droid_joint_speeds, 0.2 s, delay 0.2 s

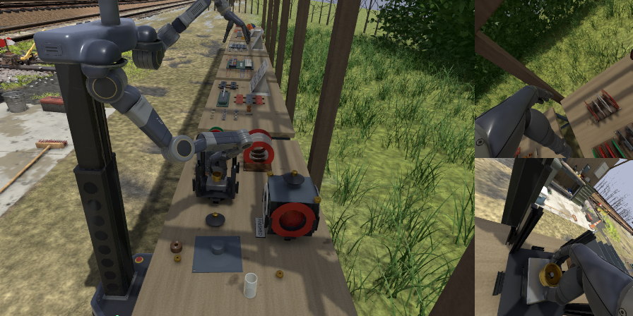R joints -13 43 -41 42 62 -93 -114, 396 62 104, 0 1 -100, -86 50 1, 48, tips 15 17 124, 24 79 126, 6 79 125, -10 40 66, -22 39 59. L joints 83 102 -51 68 94 -94 -8, 447 519 616, 0 0 -100, -100 0 0, 96, tips 15 12 123, 21 -106 124, 4 -106 125, -13 -107 122, -28 -104 102. Torso joints 818. Base. Camera 480 -1100 841, 0 87 -48, 100 2 5

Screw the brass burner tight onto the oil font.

[0.00, 0.00, 0.00, 0.01, 0.00, 0.00, 0.00, 0.71, 0.000, 0.035, -0.008, -0.002, -0.025, -0.008, 0.000, -0.025, -0.007, 0.001, 0.000, -0.015, 0.002, 0.000, -0.009, 0.00, 0.00, 0.00, 0.00, 0.00, 0.00, 0.00, 0.00, 0.000, 0.000, 0.000, 0.000, 0.000, 0.000, 0.000, 0.000, 0.000, 0.000, 0.000, 0.000, 0.000, 0.000, 0.000, 0.000, 0.000, 0.000, 0.00]
